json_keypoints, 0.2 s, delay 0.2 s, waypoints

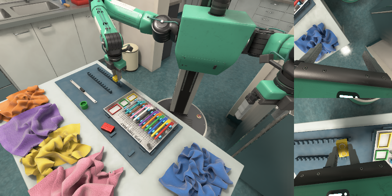R 291 -446 82, -8 -5 -100, 44 89 -8, 27. L 540 127 251, 0 1 -100, -25 97 1, 110. Base. Camera 883 -165 598, -67 -12 -73, -22 97 5
{"right": {"points": [300.5, -439.5, 201.7, 280.7, -466.6, 84.2, 301.3, -424.6, 80.4]}, "left": {"points": [540.2, 126.6, 371.2, 523.5, 190.2, 251.7, 555.9, 64.3, 250.8]}, "base": [0.0, 0.0, 0.000]}

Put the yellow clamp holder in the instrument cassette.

{"right": {"points": [359.0, -359.4, 197.2, 340.2, -375.4, 79.3, 349.9, -358.0, 77.1]}, "left": {"points": [540.4, 126.8, 371.2, 523.6, 190.3, 251.6, 556.1, 64.5, 250.8]}, "base": [-0.1, 0.1, 0.000]}
